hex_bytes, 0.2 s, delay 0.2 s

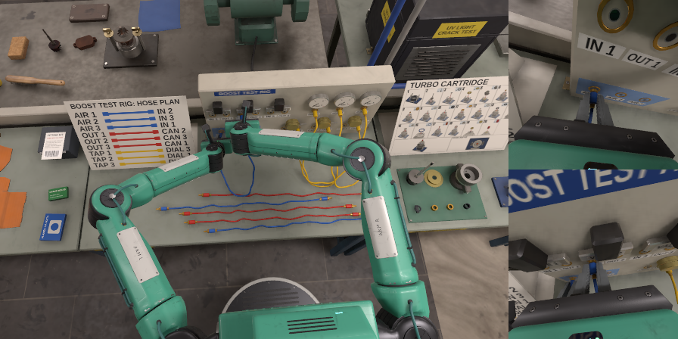R -44 1062 618, -4 67 74, 100 0 6, 13. L -130 1187 612, 5 66 75, 99 -13 5, 13. Base. Camera 1270, 0 93 37, 100 0 0

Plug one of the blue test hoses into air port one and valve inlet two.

7E48067ED7FB82D801FF27E38017F480E8267F1FEF800800800
